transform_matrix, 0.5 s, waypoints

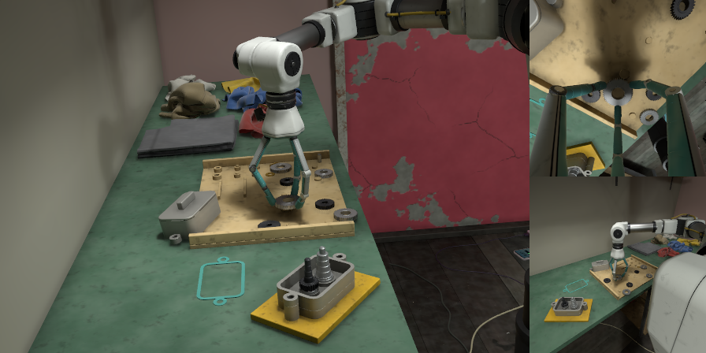R 523 -156 51, 0 0 -100, -99 -17 0, 51, tips 0 -31 199, 28 16 199, -29 17 199. Base. Camera 443 1108 608, 9 -93 -37, -99 -7 -8
matrix: 0.171 -0.985 0.001 0.523 -0.985 -0.171 -0.001 -0.156 0.001 -0.001 -1.000 0.051; gripper: 0.051; thumb: 0.000 -0.031 0.199; index: 0.028 0.016 0.199; middle: -0.029 0.017 0.199
base: 0.000 0.000 0.000

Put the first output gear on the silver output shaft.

matrix: 0.196 -0.981 -0.005 0.477 -0.981 -0.196 0.004 0.044 -0.005 0.004 -1.000 0.117; gripper: 0.037; thumb: 0.000 -0.021 0.196; index: 0.014 0.007 0.195; middle: -0.016 0.009 0.196
